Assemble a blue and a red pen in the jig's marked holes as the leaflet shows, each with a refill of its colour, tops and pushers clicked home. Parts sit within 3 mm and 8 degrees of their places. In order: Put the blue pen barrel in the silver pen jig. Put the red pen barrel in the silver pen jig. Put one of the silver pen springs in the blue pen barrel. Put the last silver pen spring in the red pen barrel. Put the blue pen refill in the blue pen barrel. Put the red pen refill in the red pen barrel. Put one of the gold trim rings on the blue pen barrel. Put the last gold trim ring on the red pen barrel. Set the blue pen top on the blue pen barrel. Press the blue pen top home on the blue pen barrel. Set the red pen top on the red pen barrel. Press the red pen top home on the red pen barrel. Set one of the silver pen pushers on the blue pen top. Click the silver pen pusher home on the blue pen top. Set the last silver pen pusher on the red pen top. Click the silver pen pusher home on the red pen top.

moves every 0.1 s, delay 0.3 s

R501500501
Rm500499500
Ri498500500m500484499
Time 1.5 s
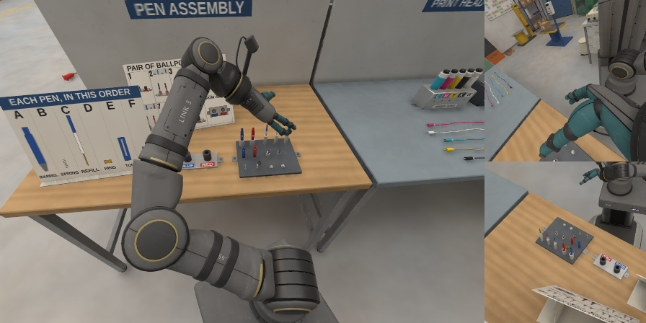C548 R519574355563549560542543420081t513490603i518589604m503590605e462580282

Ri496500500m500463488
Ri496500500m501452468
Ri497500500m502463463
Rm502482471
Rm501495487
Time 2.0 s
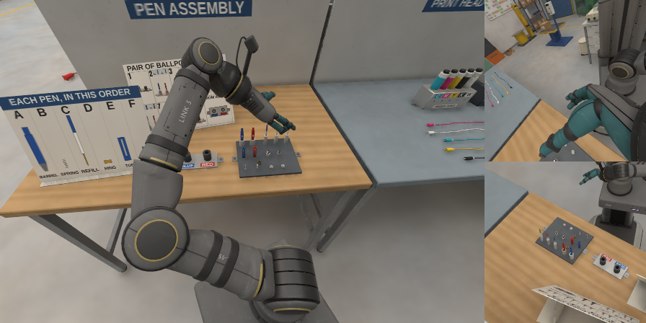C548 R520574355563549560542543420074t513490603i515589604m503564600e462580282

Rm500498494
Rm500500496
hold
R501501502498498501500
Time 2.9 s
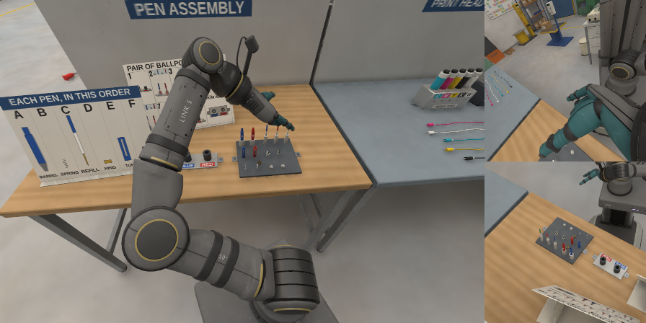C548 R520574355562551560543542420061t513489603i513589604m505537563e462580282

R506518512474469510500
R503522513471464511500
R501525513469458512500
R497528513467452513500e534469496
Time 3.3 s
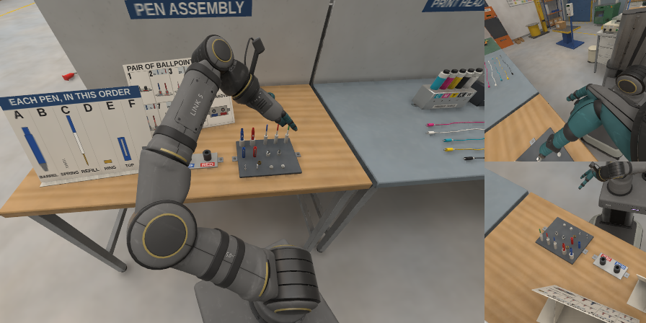C548 R521579358542569559559528424061t513489603i513589604m505537563e468571280

R493531511467446514500e539469497
R488532509467440514500e544470498
R483533507468434515500e551471499
R479532505471429515500e556474501
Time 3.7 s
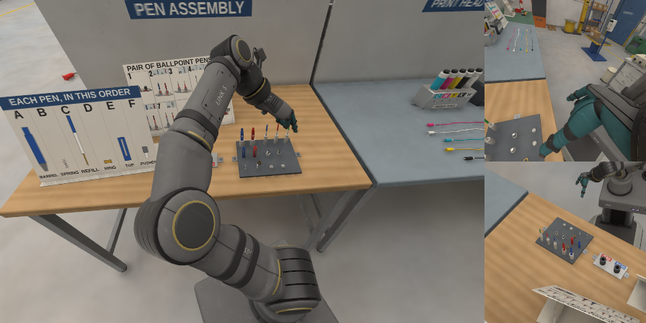C548 R520587361511589544583516447061t513489603i513589604m505537563e476564279

R475530502474424515500e559478504
R472527499478421515500e562482506
R470525497483418516500e564487509
R469521496488416516500e565493512
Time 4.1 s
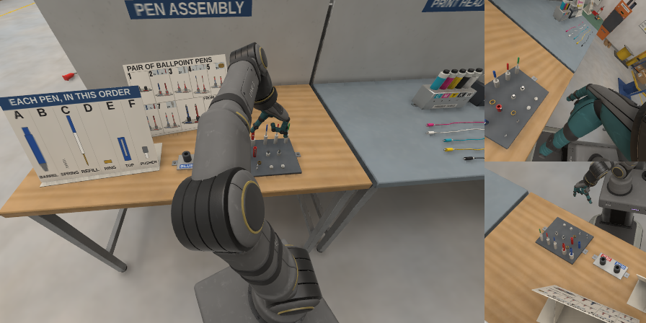C548 R514598363477597502597523509061t513489603i513589604m505537563e491554279

R468518495494415516500e565499515
R467514495500415516500
R467510496506417517500
R467505497512419518500
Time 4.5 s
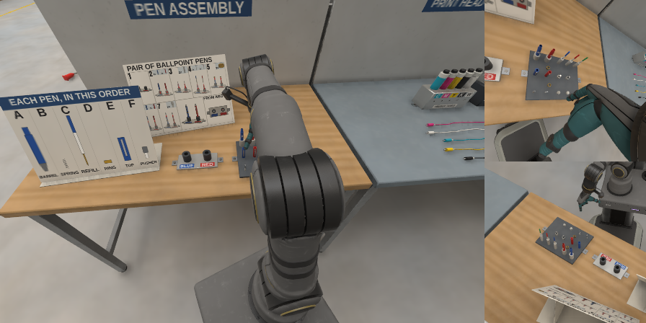C548 R503607360483588455539548579061t513489603i513589604m505537563e517549282

R467501498516423518500
R468498499521428518500
R469494501524434518500e545527522
R471492501527440518500e539528520
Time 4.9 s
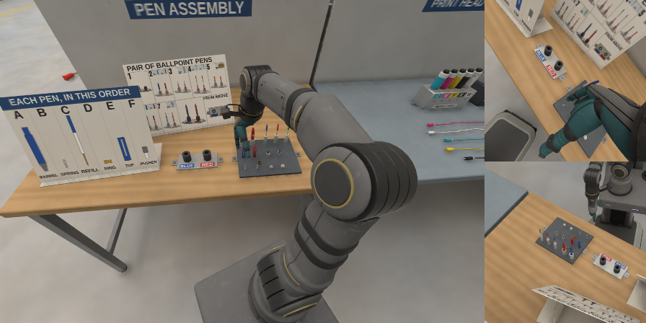C548 R493610358511590458450541576061t513489603i513589604m505537563e537553289

R473488502528446517500
R475487502529453517500
R478485502528459516500
R480485502526466515500
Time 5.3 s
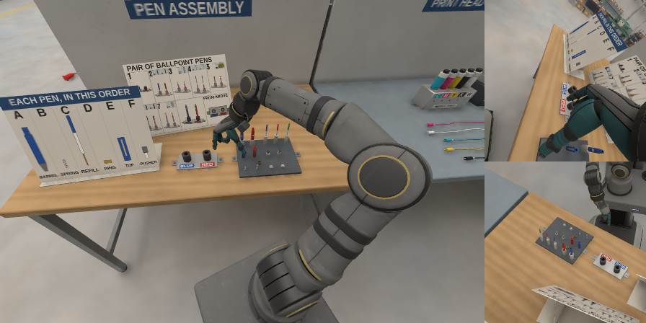C548 R483609359510599495404511525061t513489603i513589604m505537563e551562296

R484485502523472513500e517523513
R486487502520478511500e512519510
R490489502516483509500e509515508
R493491502512488507500
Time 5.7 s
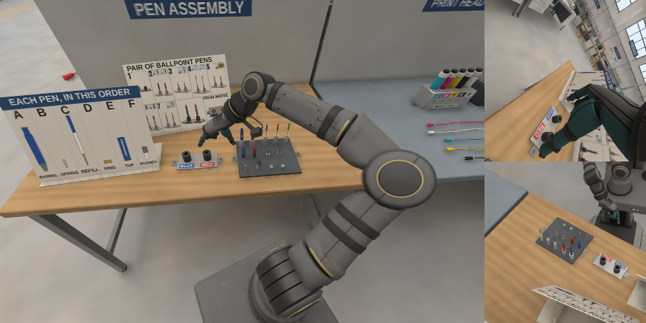C548 R475604361488596526402493479061t513489603i513589604m505537563e559572301

R496494501508492504500
hold
hold
hold
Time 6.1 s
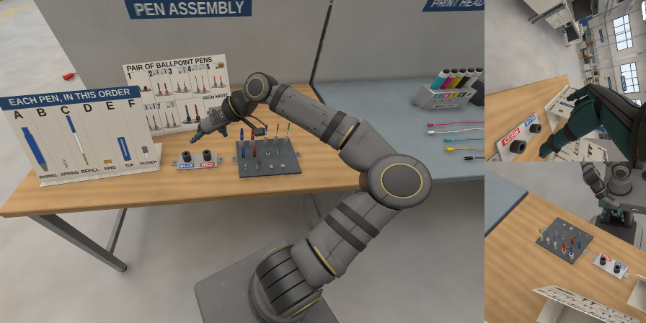C548 R471600362473588539409490461061t513489603i513589604m505537563e561575303

hold
B501501496
B504503484
R499500501 B509505467
B513508450
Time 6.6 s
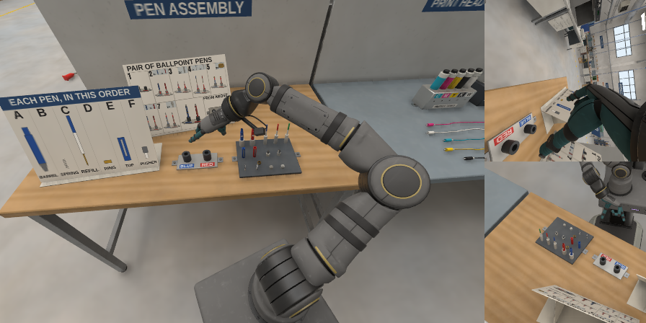C548 R471600362471586541410490457061t513489603i513589604m505537563e562576304

B516510438
B518511432
B518510431
B517510435
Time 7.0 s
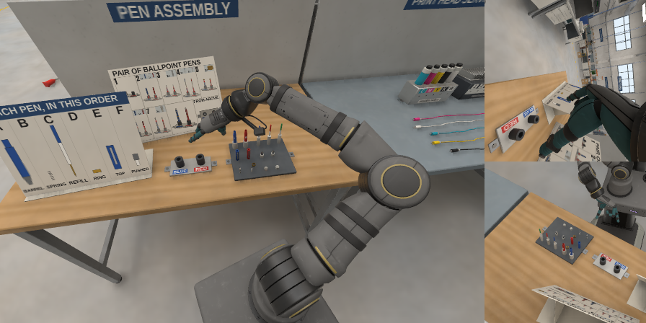C548 R478599367472586542409490460061t513489603i513589604m505537563e567576305

B515509445
B511507459
B506504477
hold
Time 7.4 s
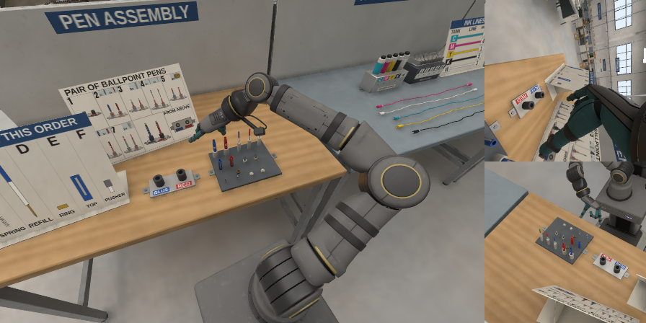C548 R475599365472586542409490459061t513489603i513589604m505537563e565575305

hold
hold
hold
R499499502t500503501i500498501
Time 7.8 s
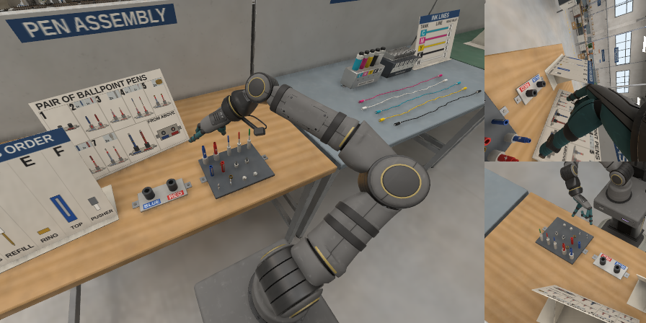C548 R476599362471586541410490457061t513489603i513589604m505537563e568575304

R498500504t500508501i499492501
R497502507t500511501i500489501
R496506510t500512500i500488500
R494511513t500511500i500492499
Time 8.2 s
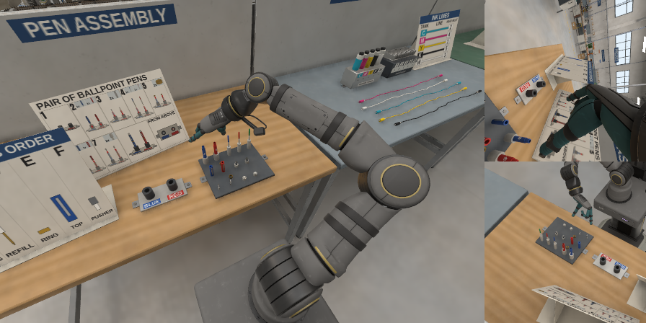C548 R476598363471586541410490457057t513492604i513586605m505537563e567575304

R492516516t500512500i500492499
R491520519t500514500i500489500
R490524521501500501500t500512500i500487500
R489526522t500510500i500488500
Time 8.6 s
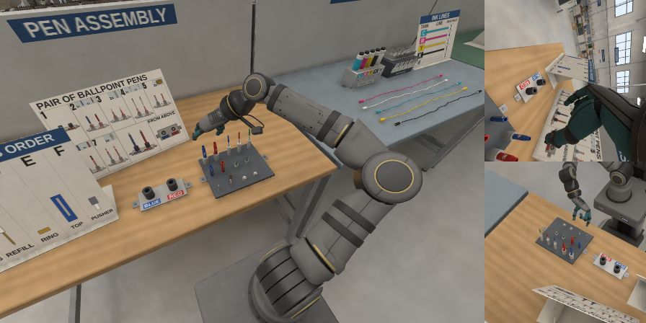C548 R475601366471586541410490457039t513504604i513574605m505537563e566576306

R489528522t500502500i500496500m500500499
R490528522t501514497i502485497m500500497
R490529521501501500500t500501500i500498500m500499500
R491528521t500506499i500493499
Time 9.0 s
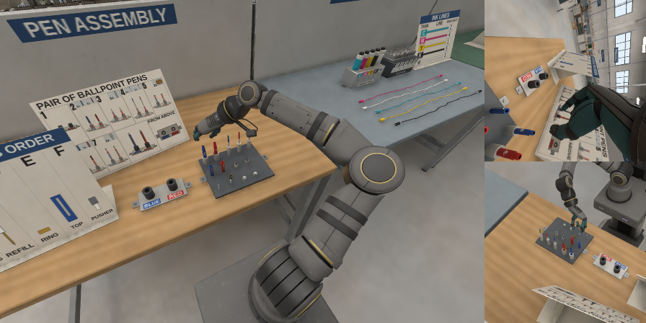C548 R471609372470586541410489457018t513518605i513560605m505537563e564578312

R491527519t501514496i501486496m500500499
R493523516t499498501i499503501m500501501
R494520512
R496516507t499490502
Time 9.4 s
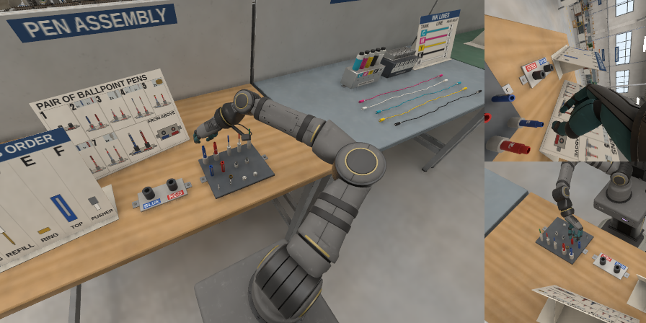C548 R468618379470586542410490457009t513523604i513554604m505536562e560582318

R498514504
R499513502i500502500
R500515501
R500516500
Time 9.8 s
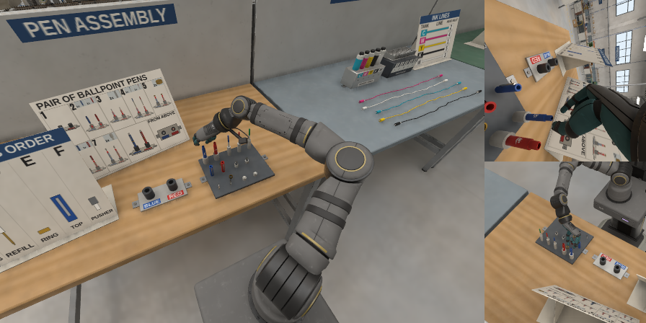C548 R466625383470586542410490458013t512521604i513557606m505537563e558586322

R500516500
R500515500
R500512500
R500508500
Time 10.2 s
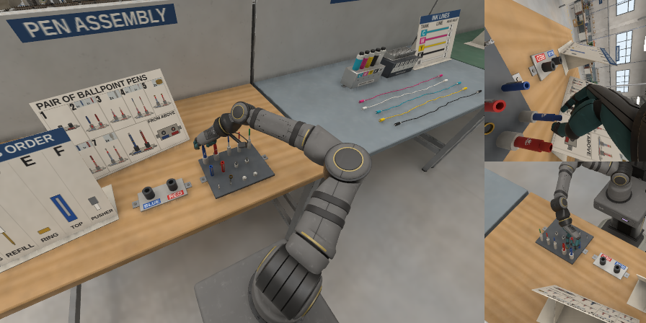C548 R466631384470586542410490458014t512521604i513558605m505537563e559588323

hold
hold
hold
hold
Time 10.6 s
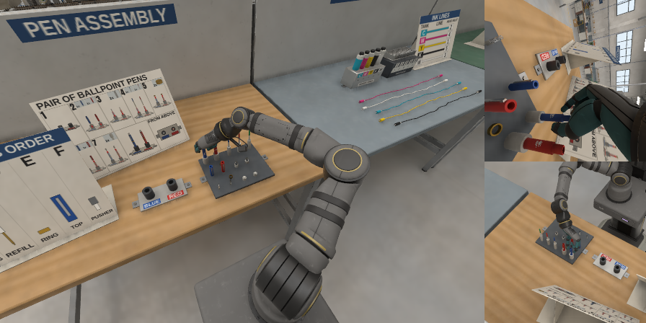C548 R466634384470586542410490458014t512521604i513558605m505537563e559589323

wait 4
R500499501
hold
hold
hold
Rt500503500i500497500
Rt500505500i500495500
Ri500495500
Rt500504500i500495500
Rt500503500i500496500
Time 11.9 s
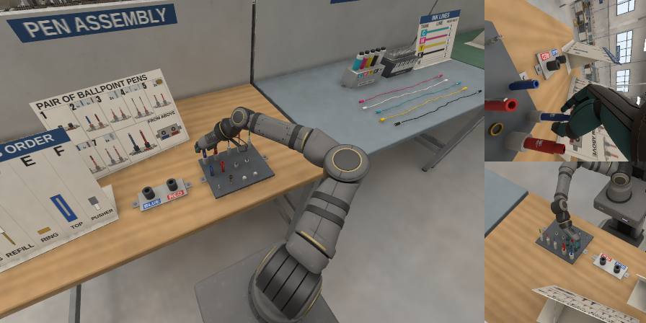C548 R466634384470586542410490458011t513523604i513556605m505537563e559589323

Rt500503500
Rt500501500i500497499m500499499
Rt500501500m500499498
Ri500497499
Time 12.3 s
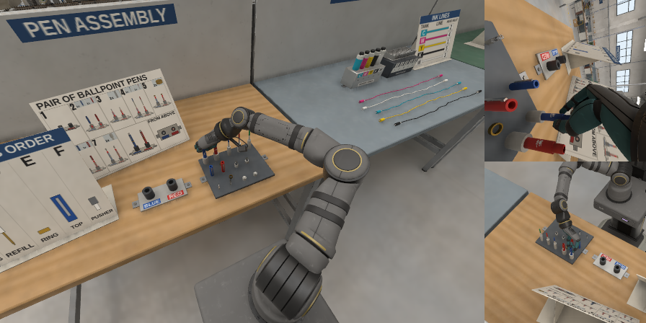C548 R466634384470586542410490458005t513527604i513551606m505537563e559589323

R500497500t500502500m500500498
R500493500
R500485500i500499500
R500478500m500500499
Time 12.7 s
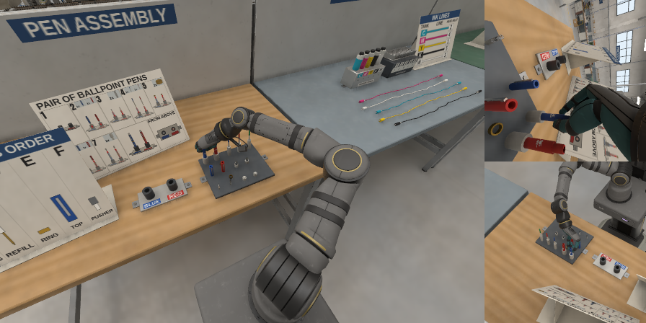C548 R466634384470586542410490458004t513526605i513549605m505536561e559589323

R500475500
R498477499t500503499i500497500
R490482492
R480486484i500498499
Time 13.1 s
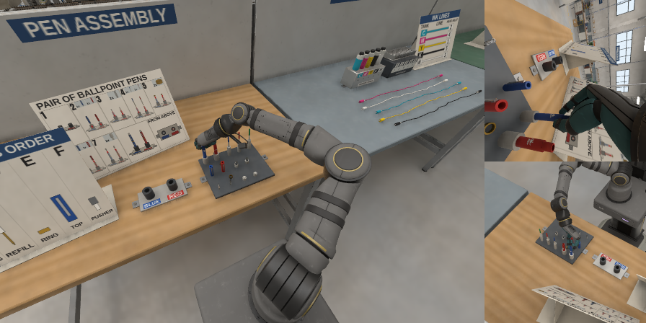C548 R466628384470586542410490458004t513527605i513550605m505537560e558587322

R468490473t500502499i500498499
R459492465m500500501
R452494458t500501500
R449494456t500502500
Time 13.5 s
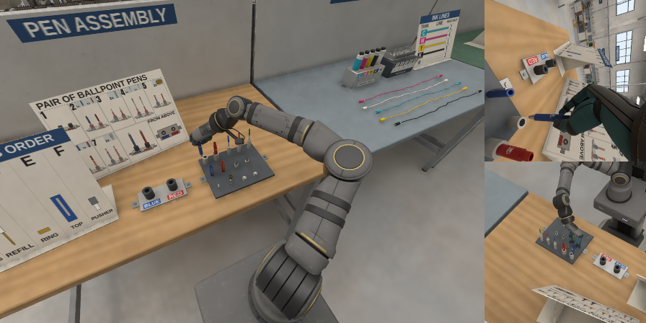C548 R462623381470586542410490458003t513527604i513549606m505537560e557584322

R448496455t501503500
R449497455m500500499
R449499455t501502499
R451500456
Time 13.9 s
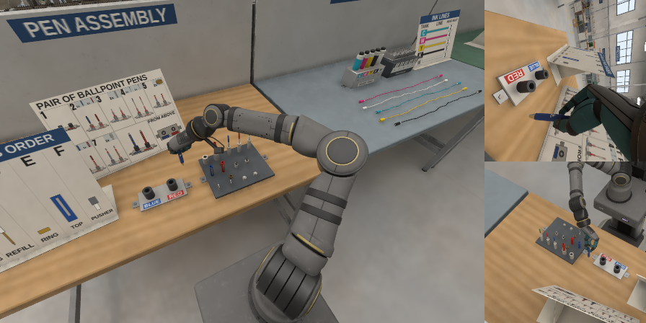C548 R445621366471586542410490458004t513527605i513549605m505537561e548574320

R456502462
R464504469m500500501
R477507480t500503500
R488509489
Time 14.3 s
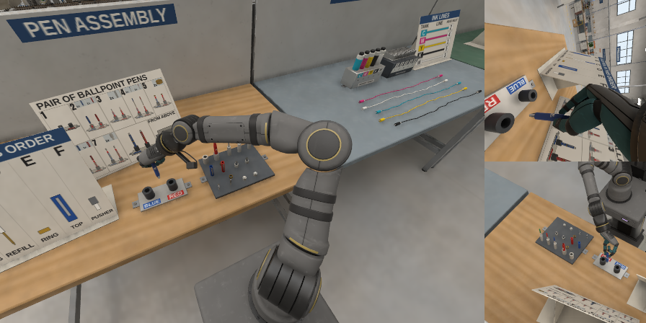C548 R430620353471586542410490458003t513527604i513550605m505537560e539568319

R496507496m500500499
hold
Rt499502499
hold
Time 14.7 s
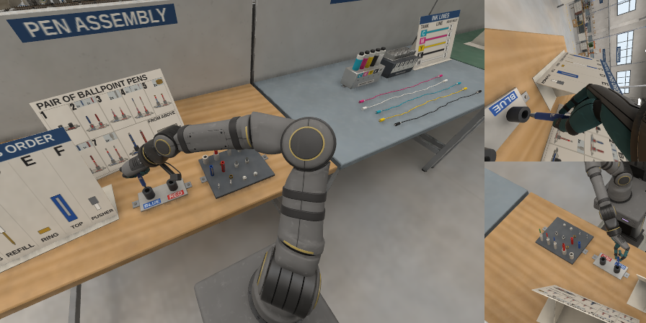C548 R422623346471586542410490458003t513527605i513550606m505537561e531564317

Rm500500501
Rt500501500
Rt501502500
hold
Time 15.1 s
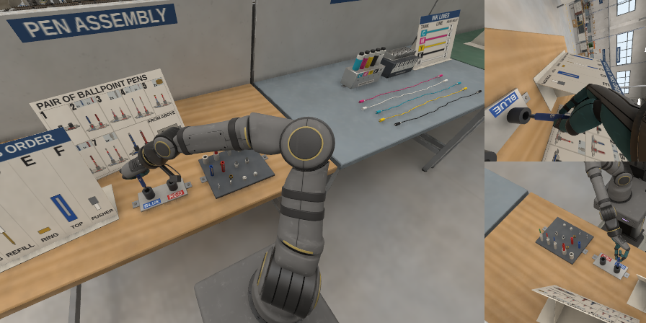C548 R422623346470586542410490458003t512527604i513550606m506537560e531564317

hold
R500503499501500500500
R501506498501500499500
R501509498t500501500
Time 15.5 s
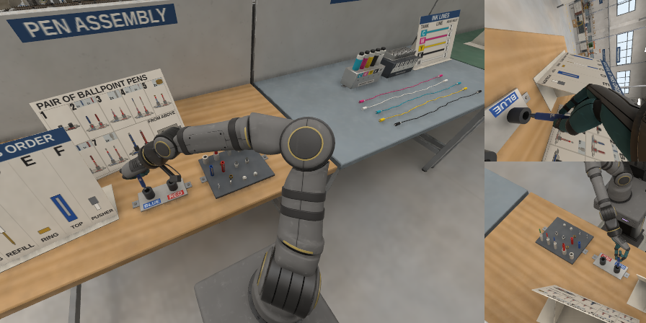C548 R422623346470586542410490458004t513527605i513550606m506537561e531564317

R501511499
R500515500
R500518501
R500520501
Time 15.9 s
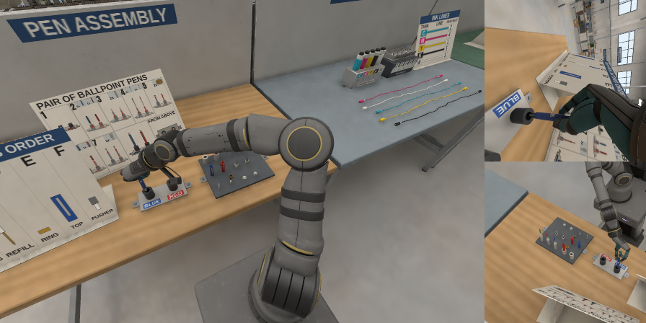C548 R422626345471585543410491458004t513527605i513550605m506537561e530564317

R501518500i500499500m500500501
R501513500
hold
Rt500501499
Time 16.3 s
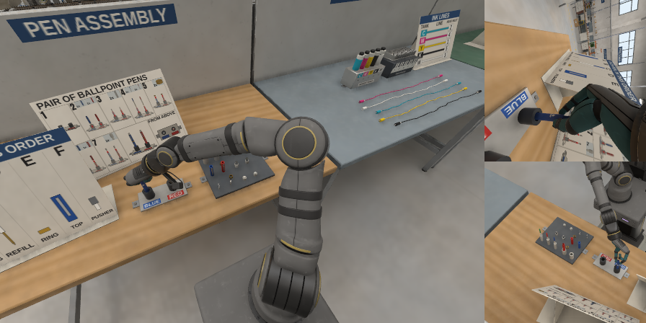C548 R422632346471585543410491458004t513527605i513549605m506537561e529565318

R500500500
hold
hold
Ri500499500
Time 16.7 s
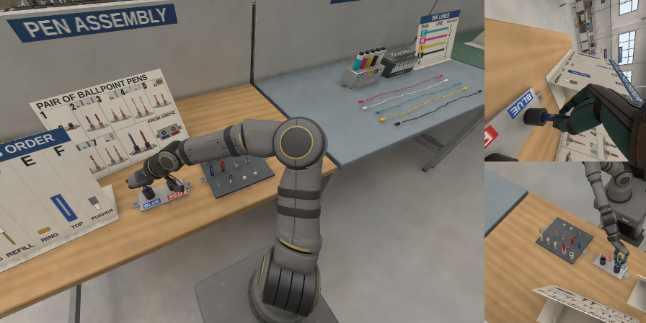C548 R422634345471585543410491458004t513527605i513550606m506537561e528566319

Rt500500501i500501500
Rt500499500
Rt500498500i500502500
Rt500497500i500503500
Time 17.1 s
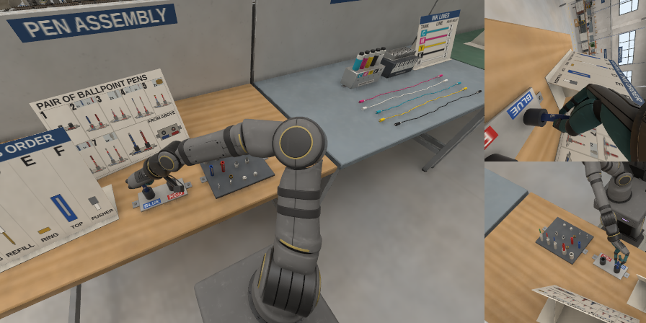C548 R422634345471585543410491458004t513526604i513550606m506537561e528566319

Rt500496500i499505500
Rt500495500i499507500
Rt500497500m500500501
hold
hold
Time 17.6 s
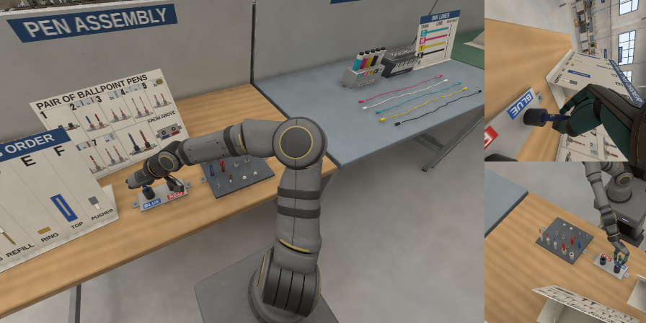C548 R422634345471585543410491458010t513523605i513554606m506537561e528566319

hold
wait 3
R501494501
R502484502
R508473507
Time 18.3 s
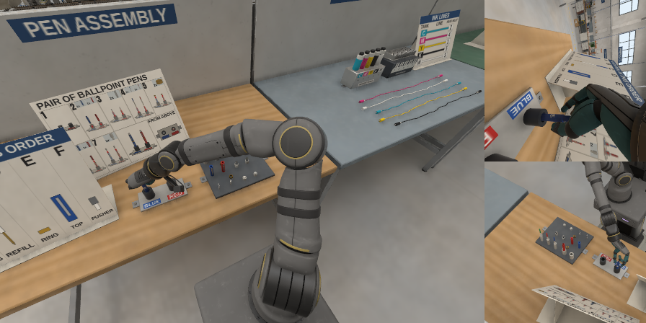C548 R422634345471585543410491458014t513521605i512558606m506537562e528566319

R517466514
R529466524
R540470533
R548478540500499501500
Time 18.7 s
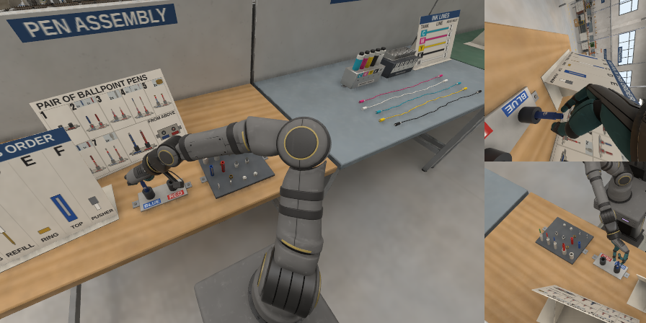C548 R423629346471585543410491458014t513521605i512558606m506537562e530565318

R553486544
R555494545
R556499546
R555504546
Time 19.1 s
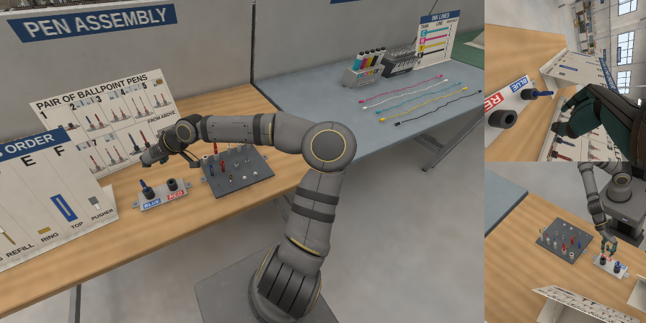C548 R436619357470585543410491457014t513521605i512558606m506537562e541568318

R555507546499500500500
R554510545
R553512543
R547514538e514526505
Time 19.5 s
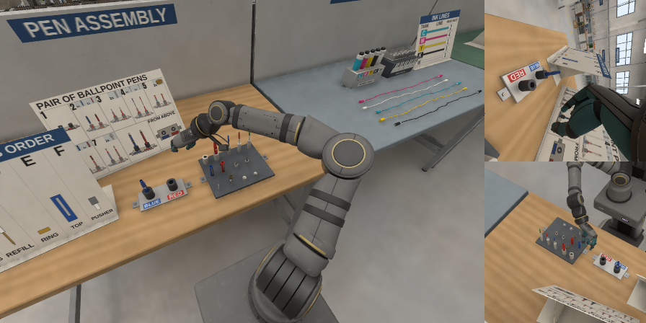C548 R457619374470585543410490457014t513521605i512558606m506537562e555579320

R538515530500501500500
R525516521
R513519511
R505522505
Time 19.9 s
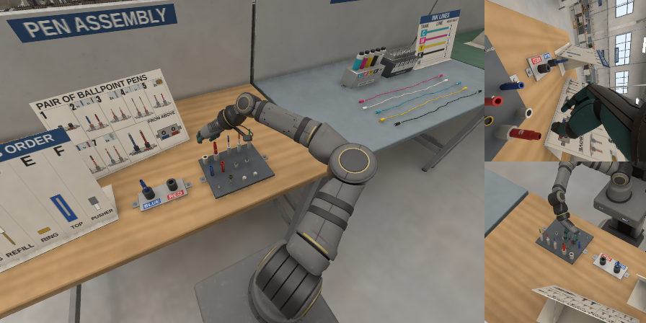C548 R471623385469585542411489457014t513521605i512558606m506537562e560586321

R501525501
R500521500
R499513500
hold
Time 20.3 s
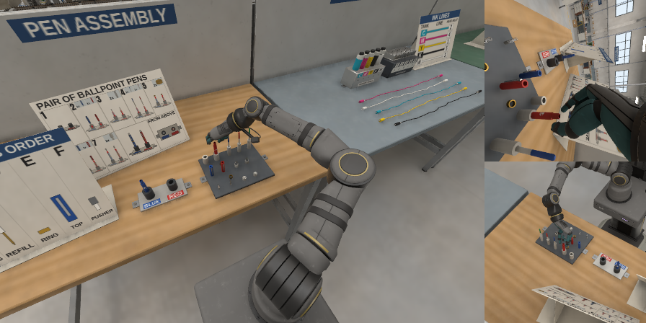C548 R476631389470585542410489457014t513521605i512558606m506537562e562592322

hold
hold
hold
hold
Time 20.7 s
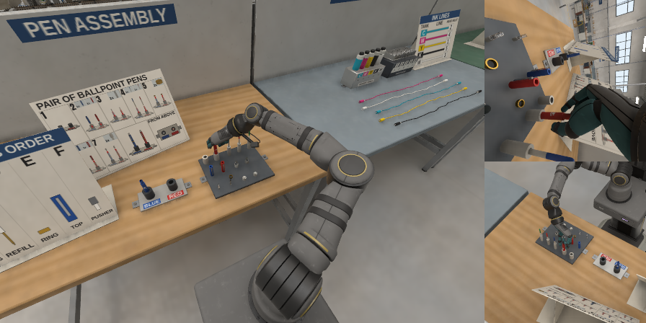C548 R476634389470585543410489457014t513521605i512558606m506537562e562593322

hold
Rt500506500i501492500
hold
Rt500506500
Ri500495499
R500498500t500503499i500496499m500500499
R500495500t500502500i500499500m499500500
R500489500
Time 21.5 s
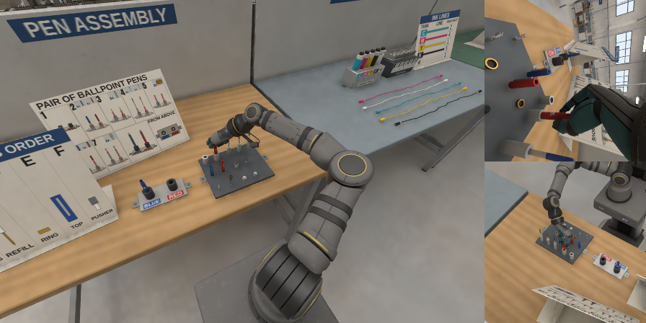C548 R476634389470585543410489457005t513526605i513551606m506537562e562593322

R500480500t500502500
R499476500i500500499
R498476499t500502499i500500499
R493480493
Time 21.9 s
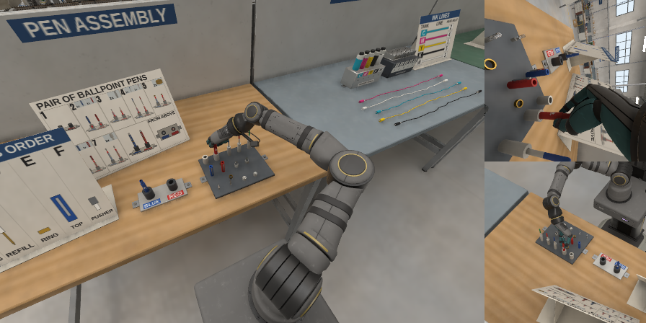C548 R476632389470585543410489457004t513527605i513550606m505537562e562592322

R484484485t500502499
R473488474i500499500
R462490463
R455493456i500498500m501500499
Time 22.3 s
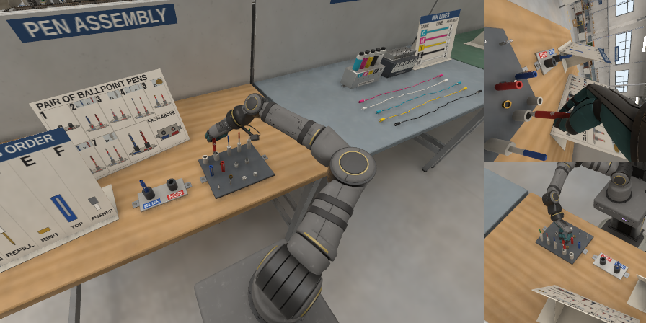C548 R475625388470585543410489457003t513528604i513551605m505537562e561588321

R451494452i500498499m501500498
R450496451t500502500
R450498451i500498499
R454501455m500500499
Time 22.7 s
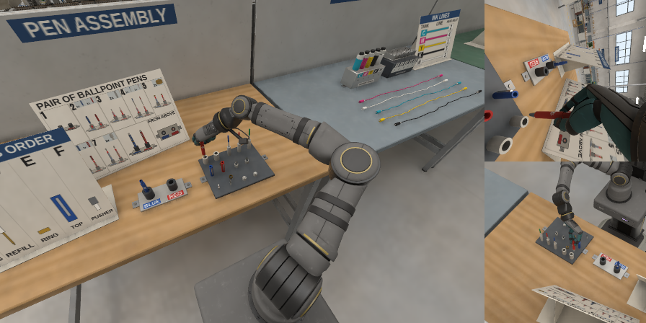C548 R465621378470585543410490458003t513529604i513551606m505537562e559583319

R459503461
R470506471
R482509483
R492509492
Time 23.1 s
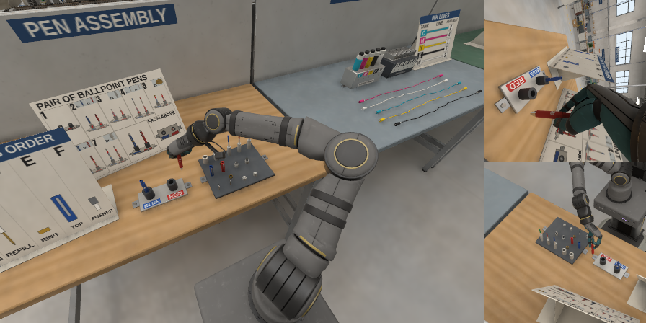C548 R448621363470585543410490458003t513528605i513550605m506537561e552574318

hold
hold
hold
hold
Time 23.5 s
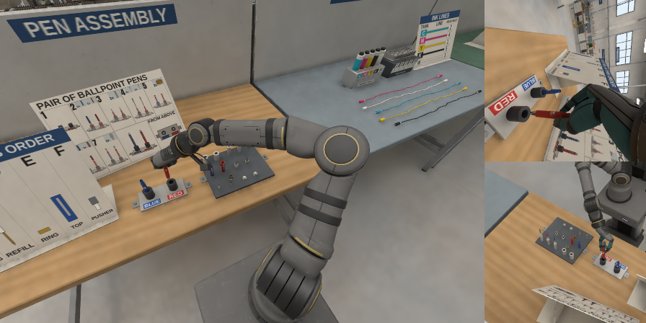C548 R440623355470585543410489457003t513529605i513550605m506537560e547570317

hold
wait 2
R499503502501500496500
R499506502501500492500
hold
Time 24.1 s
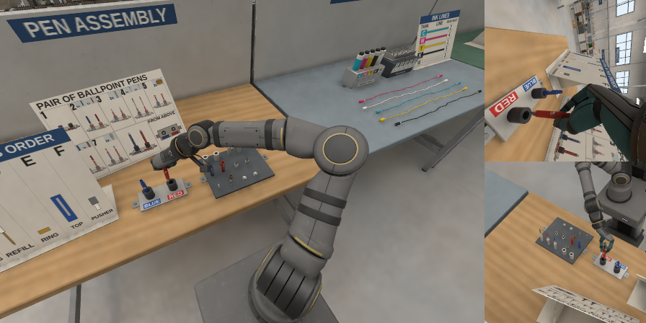C548 R440624355470585543410489457003t513529605i513550605m506537560e547570317

R499503501
R500500501500500498500
hold
hold
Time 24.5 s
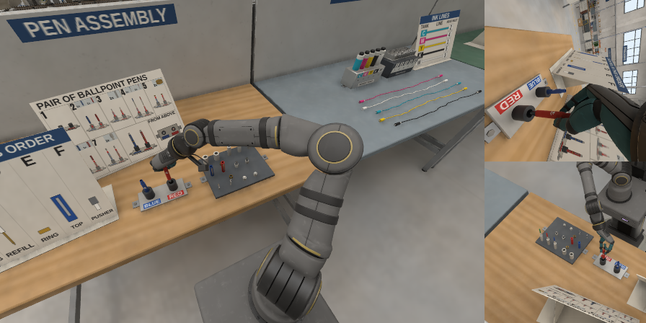C548 R440625355476587543410496457003t513529605i513550605m506537560e544568317

hold
hold
R500504500
R500508500
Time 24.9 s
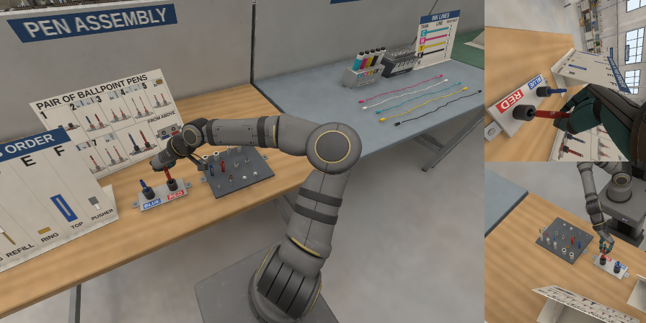C548 R440625355476587543410497457003t513529605i513550605m506537560e543568317

R500515500
R501519500
R501520500
R500519500
R500513500
